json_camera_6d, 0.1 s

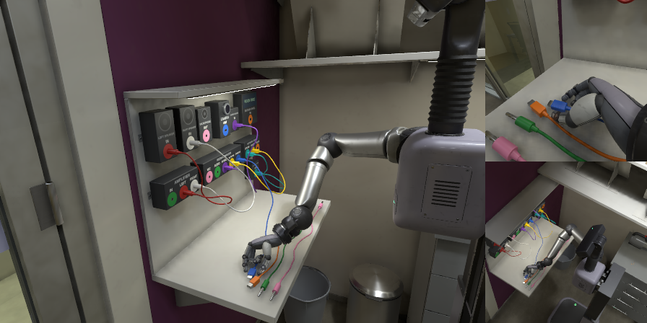R 29 299 802, -28 84 -46, -91 -9 40, 15, tips 13 20 104, 13 59 105, 5 36 62, -8 34 55. Base. Camera 534, -4 -95 -30
{"arm": {"position": [0.029, 0.299, 0.802], "rotation": [-0.295, -0.534, -0.792, -0.913, -0.087, 0.398], "gripper": 0.015, "thumb": [0.013, 0.020, 0.104], "index": [0.013, 0.059, 0.105], "middle": [0.005, 0.036, 0.062], "ring": [-0.008, 0.034, 0.055]}, "base": [0.000, 0.000, 0.000]}

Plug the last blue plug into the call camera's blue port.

{"arm": {"position": [0.029, 0.300, 0.803], "rotation": [-0.297, -0.533, -0.792, -0.912, -0.087, 0.401], "gripper": 0.015, "thumb": [0.013, 0.021, 0.104], "index": [0.013, 0.058, 0.105], "middle": [0.006, 0.036, 0.062], "ring": [-0.008, 0.034, 0.055]}, "base": [0.000, 0.000, 0.000]}
